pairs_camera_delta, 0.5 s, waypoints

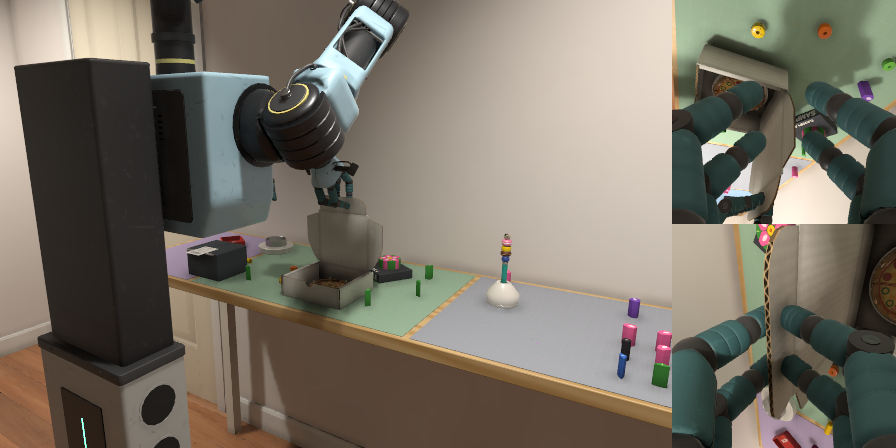R 11 -53 1236, 34 68 65, -44 73 -53, 0, tips 19 -9 131, 19 5 131, -19 5 130, -19 -9 131. L -187 -63 1318, 38 92 13, 21 -22 95, 24, tips 19 20 131, 19 -20 131, -19 -20 131, -19 20 131. Base. Camera 1245, -1 -97 -22

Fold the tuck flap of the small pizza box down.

R: position x=-5 y=+22 z=-1 rotation rx=+21.4 ry=+2.6 rz=-13.3 thumb thumb_x=+0 thumb_y=+14 thumb_z=-7 index index_x=+0 index_y=-15 index_z=-8 middle middle_x=+0 middle_y=-14 middle_z=-8 ring ring_x=+0 ring_y=+20 ring_z=-11 | L: position x=+1 y=+0 z=+0 grip=+1 thumb thumb_x=+0 thumb_y=+0 thumb_z=+0 index index_x=+0 index_y=-1 index_z=+0 middle middle_x=+0 middle_y=+0 middle_z=+0 ring ring_x=+0 ring_y=+0 ring_z=+0 | base forward=+0 left=+0 turn_left=+0.0
